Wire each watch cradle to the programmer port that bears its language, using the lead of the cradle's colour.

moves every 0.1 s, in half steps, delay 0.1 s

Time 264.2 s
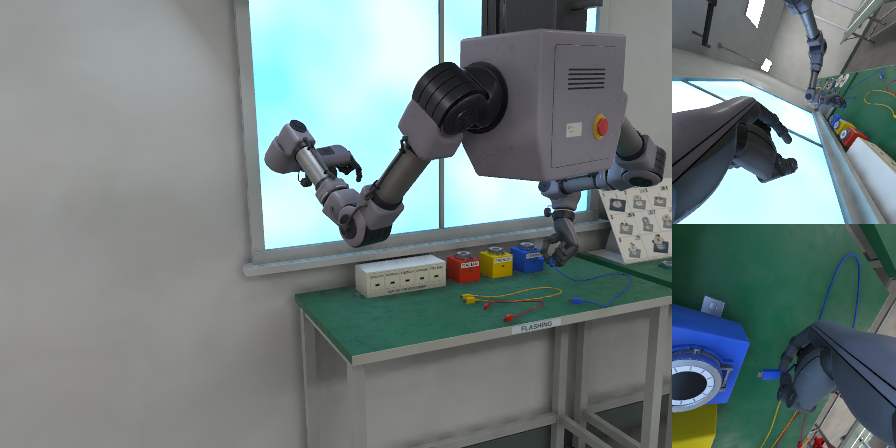C512 R656625679423557470564571470000t513539609i521551610m505544571r489541563l473538556e695547626 L510552644539569560417555492011t515472625i522435626m505457574r489460566l473463560e515564559

R505520497490514517500
R504516499492508511500
hold
R500504500
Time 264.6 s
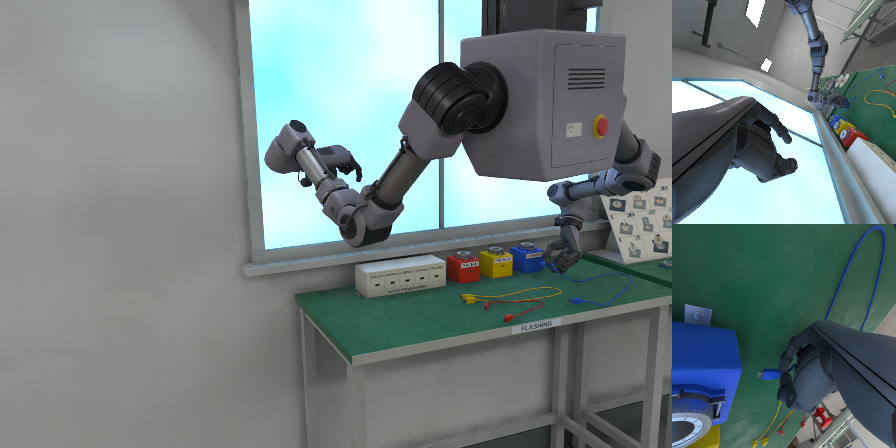C512 R656628679415546473553575459000t513539609i521551610m505544571r489541563l473538556e692550627 L510552644539569560417555492011t515472625i522435626m505457574r489460566l473463560e515564559

hold
R500500500
hold
R500500502500502498500
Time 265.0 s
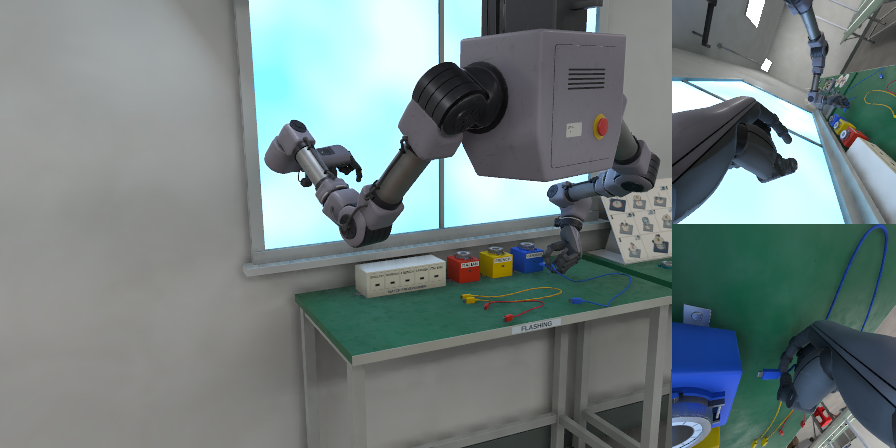C512 R656628679415546473553574460000t513539609i521551610m505544571r489541563l473538556e692551627 L510552644539569560417555492011t515472625i522435626m505457574r489460566l473463560e515564559

R499500506505502495500
R496500514510500489500
R493500521514498484500
R490502527517500480500
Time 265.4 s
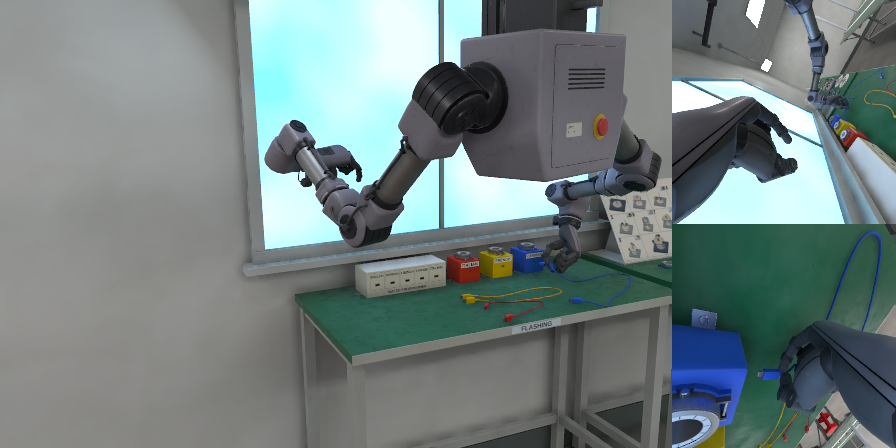C512 R656628681418551476557573463000t513539609i521551610m505544571r489541563l473538556e693550626 L510552644539569560417555492011t515472625i522435626m505457574r489460566l473463560e515564559

R491500525514500484500
R494500517507500491500
R496500512
R497500508
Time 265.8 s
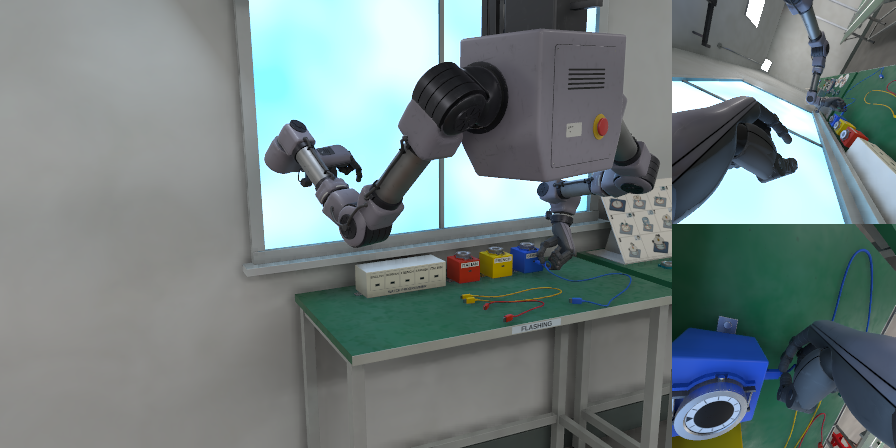C512 R654629686423561480564570469000t513539609i521551610m505544571r489541563l473538556e691552626 L510552644539569560417555492011t515472625i522435626m505457574r489460566l473463560e515564559

R497500506
hold
R497498508
R497498508
